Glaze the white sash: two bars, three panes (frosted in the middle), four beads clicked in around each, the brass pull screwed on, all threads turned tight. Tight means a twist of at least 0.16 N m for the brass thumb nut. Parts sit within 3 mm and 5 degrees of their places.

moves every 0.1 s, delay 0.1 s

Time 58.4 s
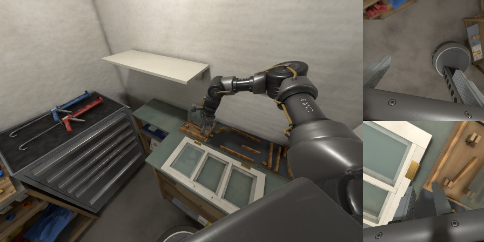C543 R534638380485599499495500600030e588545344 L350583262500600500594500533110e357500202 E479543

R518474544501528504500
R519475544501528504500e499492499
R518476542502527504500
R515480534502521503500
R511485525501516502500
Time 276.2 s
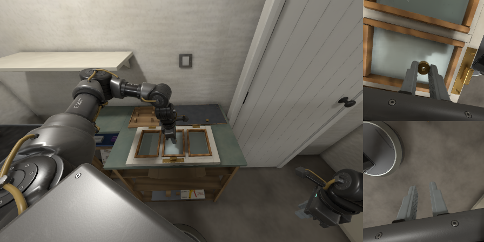C543 R602631270500600500580500560022e644537234 L492638352515599501500501400019e425553359 E529543

L521495453e540491505
L514496468e531493502
L506499484
hold
hold
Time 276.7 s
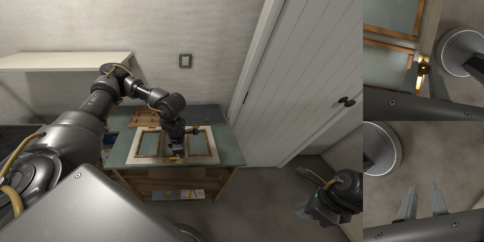C543 R602631270500600500580500560022e643537234 L501636332515599500500500400019e441550361 E529543

hold
L500510500
L499519500
L499521500
L499514500
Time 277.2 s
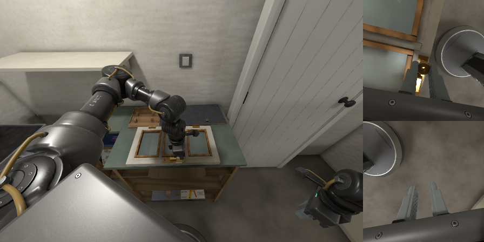C543 R602631270500600500580500560022e643537234 L501640332515599500500500400019e441553361 E529543

L500510500
L500508500
L500507499
L500507500
L500505500
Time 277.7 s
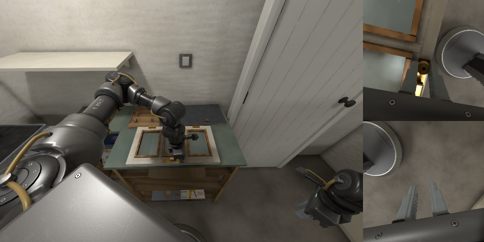C543 R602631270500600500580500560022e643537234 L501645332515599500500500400019e441558361 E529543

L500503500
hold
hold
L500502500500500500510
L500502500500500500508
hold
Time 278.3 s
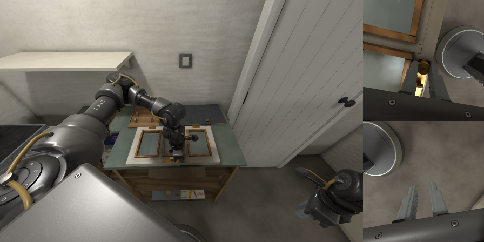C543 R602631270500600500580500560022e643537234 L501647332515599500500500400027e441559361 E529543

hold
L500500500500500503500
L501500500500500506500e520489501
L502500500500500509500e531483501
L501500500500500510500
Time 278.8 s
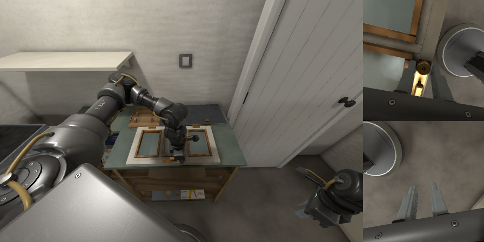C543 R603631270500600500580500560022e644537234 L501647332511599500500500400027e445558360 E529543

L499500500500500509500e525487499
hold
hold
hold
hold
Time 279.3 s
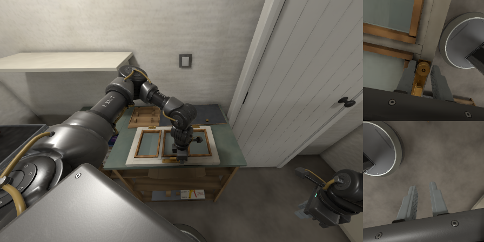C543 R602632270500600500580500560022e643537234 L501647332500600500500500400027e454553360 E529543

L500499500500500500497
L500499500500500500497
L500500500500497500500
L500500500500479500500
L500500500500459500500
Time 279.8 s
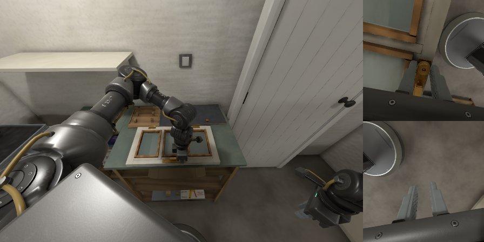C543 R602631270500600500580500560022e643537234 L501647332500600500503500400024e454553360 E529543

L500500500500447500500
L500500500499449500500
L500500499499466500500
L500500499500486500500
hold
